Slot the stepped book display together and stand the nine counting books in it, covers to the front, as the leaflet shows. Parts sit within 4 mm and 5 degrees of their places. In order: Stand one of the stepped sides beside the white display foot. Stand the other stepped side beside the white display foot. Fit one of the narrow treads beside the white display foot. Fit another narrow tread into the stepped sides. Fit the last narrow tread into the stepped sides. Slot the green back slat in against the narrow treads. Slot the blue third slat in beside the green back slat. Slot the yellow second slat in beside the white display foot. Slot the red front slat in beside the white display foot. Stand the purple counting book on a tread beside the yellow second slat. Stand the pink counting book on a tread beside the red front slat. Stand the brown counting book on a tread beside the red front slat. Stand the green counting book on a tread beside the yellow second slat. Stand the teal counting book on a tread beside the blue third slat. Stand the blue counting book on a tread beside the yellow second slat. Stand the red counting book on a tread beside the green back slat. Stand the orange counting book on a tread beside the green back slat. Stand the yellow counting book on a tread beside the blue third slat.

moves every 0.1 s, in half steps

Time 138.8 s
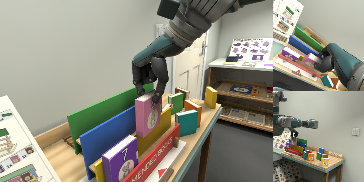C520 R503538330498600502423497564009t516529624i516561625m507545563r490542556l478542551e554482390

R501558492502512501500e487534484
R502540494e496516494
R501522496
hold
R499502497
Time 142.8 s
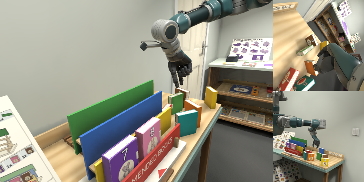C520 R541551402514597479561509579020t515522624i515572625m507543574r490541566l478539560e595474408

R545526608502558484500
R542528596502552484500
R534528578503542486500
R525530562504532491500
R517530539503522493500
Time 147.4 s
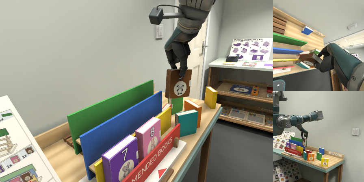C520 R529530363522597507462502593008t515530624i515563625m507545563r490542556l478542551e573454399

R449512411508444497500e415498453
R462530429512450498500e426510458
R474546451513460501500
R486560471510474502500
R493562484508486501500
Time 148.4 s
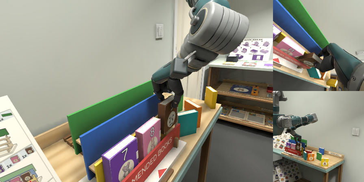C520 R519548347517595527427494568008t515530624i515563625m507545563r490542556l478542551e551463387

hold
hold
R498508499e498498499
R498518499501498503500
R498524499
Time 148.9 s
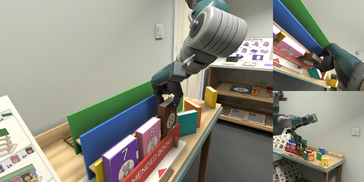C520 R518550347516595527426493567008t515530624i515563625m507545563r490542556l478542551e550464386

R499524497
R501522498
R501518496
R500512496
R500508496t501508498i501492498
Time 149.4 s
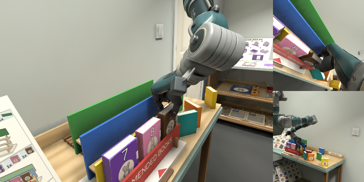C520 R518555347515595527426493567008t515530624i515563625m507545563r490542556l478542551e549468386

R501504498t500503499i500497499
Rt500499500i500501500
Rt500499500i500502500
Rt500499500i500502500
Rt500498500i500503500
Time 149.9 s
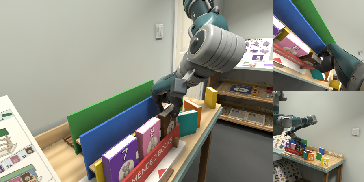C520 R518555347515595527426493567011t515528624i515563625m507545563r490542556l478542551e549468386

Rt500497500i500505501
hold
R501494498t500499500i500505501
R501474498i499505500
R500450504500506500500i500502500m500499503r500499502l500499501e515462510
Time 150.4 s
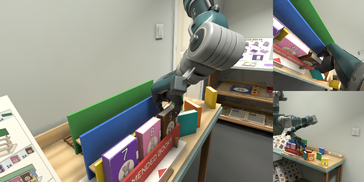C520 R518553348515595527426493567016t515526624i515569626m507545563r490542556l478542551e550467386

R502430522499520504500m500499506r501497503l501498505e532452521
R506428545496534505500t500497500i500502500r500498506l500499504e552456536
R516454579493538508500m499500506r500499504l501498504e580470553
R526486607490532509500m499500506r500500503l500499505e608486564
R535516619489518511500r500500502e630502569
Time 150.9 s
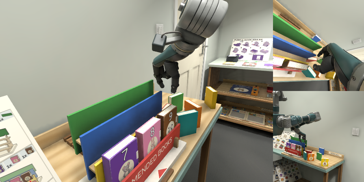C520 R521541364516597518446493584019t515523624i515572625m506544571r490540562l478539556e567458397

R540532621489506511500m500500502r500500502e644514561
R543542618491500512500i500499500m500500501r500500502e656542551
R545544615490496513500m500500501r500500502l501500501e672562538
R549544614490496513500r500500502e669562518
R551540611491496512500r500500502e657552500
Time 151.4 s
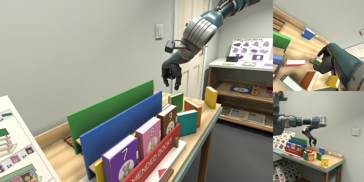C520 R532551395506600507448497585019t515523624i515572625m506543574r490540565l479539560e608468408

R549542593492498510500
R541540575494498509500
R525540544497498507500
R513536522
R504524506
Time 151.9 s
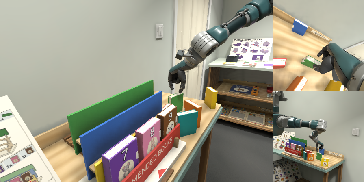C520 R541562412500600502446498584019t515523624i515572625m506543574r490540566l479539560e627475406

R501512498
R500502496500500500500
hold
hold
hold
R499500497
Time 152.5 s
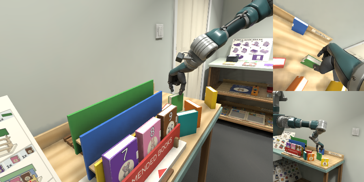C520 R541564413500600502446498584019t515523624i515572625m506543574r490540566l479539560e627476406

R501504498500502500500
R501508498501502503500
R501510498
R501510496
R501508496
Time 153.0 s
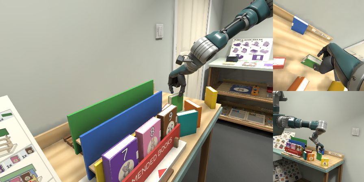C520 R541566413499600502447497585019t515523624i515572625m506543574r490540566l479539560e626477406

R501508498t500503500i500496500
R501510498t500505500i500495500
R499510497i500495500
R499510497t500504500i500494500
R501508496t500504500i500495500
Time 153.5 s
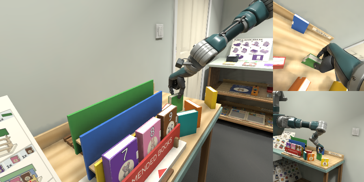C520 R541569413499600502447497585011t515528624i515565626m506543574r490540566l479539560e625478406

R501504496t500504500i500494500
Rt500504500
Rt500502500i501496499
Rt500506498i501492497m500500498r500501498l500501498
R500494496t501510497i502488496m500500497r500500497l501500497
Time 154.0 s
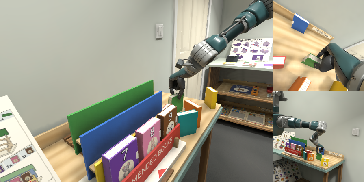C520 R541569413499600502447497585008t515529625i516562625m506543573r490540565l479539559e625478406

R498476493501496498500t501511496
R497454486501486498500t501512497i502489497m500500497r500500497l501500497
R495432470501470498500m500500497r500500497e535472492
R491418451501452498500m500500497l500500497e545472490
R486410438501436496500m500500497r500500497l500500498e550480481
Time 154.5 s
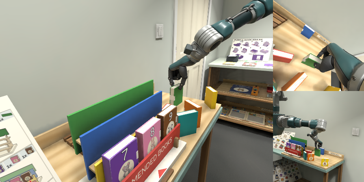C520 R540554405500600503427498568008t515530624i516562626m506544569r490540561l479539555e632473405

R483408429502428494500
R477412422501424496500m500500497r500501497l500501498
R472418418500422496500
R468426412500422496500m500500497l500501498
R462432405497422497500m500500497r499501499
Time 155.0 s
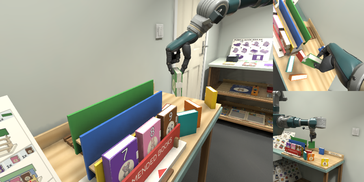C520 R533533385502600504400502505008t515530624i516562626m506544565r490541557l479540552e635468403

R457438401497422497500e441460513
R454444400496422499500e426456514
R451450397494422498500m500501499r500501499l500501499
R448454393494422498500
R445462394494422498500
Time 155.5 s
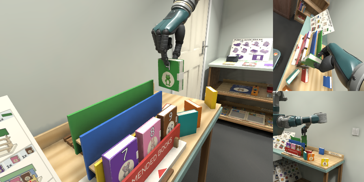C520 R520520359502600502421503439008t515530624i516562626m506545562r490542556l478541551e614458407

R444466398496422500500
R443472404496422500500e374506491
R443478411496422500500e367508477
R443486417496424500500
R442490423496424500500
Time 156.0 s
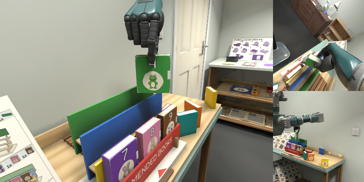C520 R505514336501600499480500402008t515530624i516562626m506545562r490542556l478542551e580459402

R441496431497422501500e369528444
R441502438497422501500e375526431
R440510444499424502500e380526418
R441520449499424502500e389526406
R443532454499428502500e402530401
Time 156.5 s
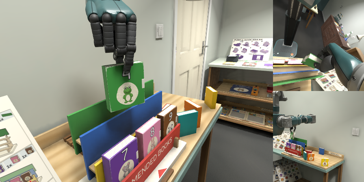C520 R489517321502600498548497412008t515530624i516562626m506545562r490542556l478542551e547466383

R449548460499438502500e418536403
R464562471499454502500t502512497r500501499e439538420
R477570482501470503500e462534444
R490560492501484503500
R497544497e490536483
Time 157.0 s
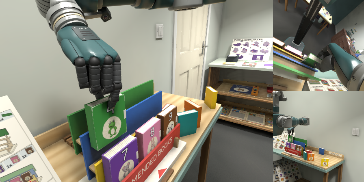C520 R482532316502600497573497432008t516530624i516562626m506545562r490543556l478542551e533475365

R503526499e496534494
R503512499e497522497
hold
R501500498
hold
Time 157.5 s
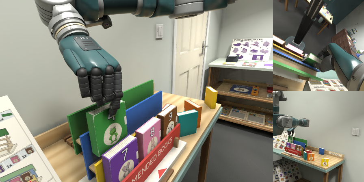C520 R481535316501600497573497432008t516530624i516562626m506545562r490543556l478542551e533480365

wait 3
R503498499
hold
hold
R503500499
R499508502500498500500
R497516503498496499500
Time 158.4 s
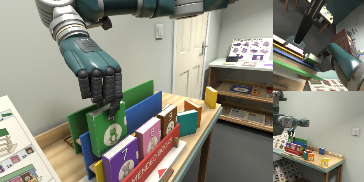C520 R481536316501600497573497432008t516530624i516562626m506545562r490543556l478542551e533480365

R497522501
R500524500500498500500
R503522499
R503518499
R503512499
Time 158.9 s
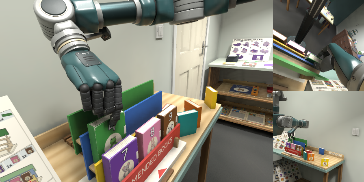C520 R481542317502600497574497433008t516530624i516562626m506545562r490543556l478542551e532484363

R501508498t501509498i501491498
Rt500503499i500497499
Rt500499500i500501500
Rt500498500
Rt500498500i500502500
Rt500498500i500502500
Rt500496500i500505500m500500502r500499501l500499501
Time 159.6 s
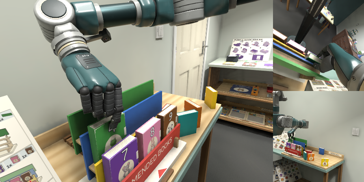C520 R481542317501600497574497433012t516527624i516565626m506545562r490543556l478542551e532484363

Rm500499506r500499502
Rt499498500i499503500m500499509r500499505l501498505
R503496499m500499507r500499504l501499504
R506480502m500500502r500499507
R513464510m500500502l500501503
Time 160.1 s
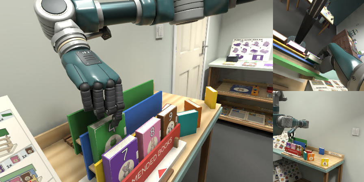C520 R481540317501600497574497433016t515525624i515569626m506543571r490541562l479540555e533484364

R534464528502508501500m500500502r500499505l500500503e529476552
R558474549503514499500t500498500i500502500r500500502e549480577
R580490568501520498500m500500502r500500501e575494599
R593504575500526500500m500500502l500500501e594504604
R596518577500528500500t500499500e607510598
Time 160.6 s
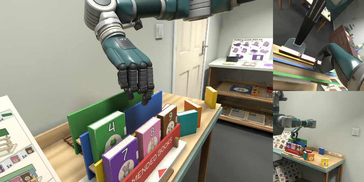C520 R499537333501600498562498422019t515523624i515571626m507543574r490540566l478540558e549480385

R595524574498528499500e611512585
R593534574499528497500e614516571
R592538573499526497500l501499501e616516559
R587544573501526498500e613510547
R583548574501524498500
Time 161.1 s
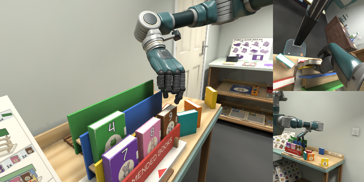C520 R523547353501600497541497409019t515523624i515571626m507543574r490540566l479539560e580483403

R576548573501522498500
R570550567501520498500
R558550555501518498500
R544548541501514498500e552508504
R526542526500508500500
